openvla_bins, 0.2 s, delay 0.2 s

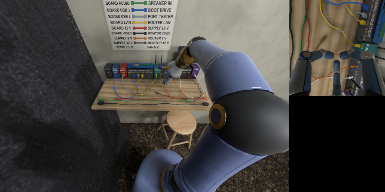R 124 -102 600, -32 36 88, 34 -82 46, 17, tips 0 -17 132, 14 8 132, -14 8 133. Base. Head 0 44. Camera 440, 0 -72 -69

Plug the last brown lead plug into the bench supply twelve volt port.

128 151 135 130 111 115 31 128 128 128 128 128 128 128 128 128 128 128 128 128 128
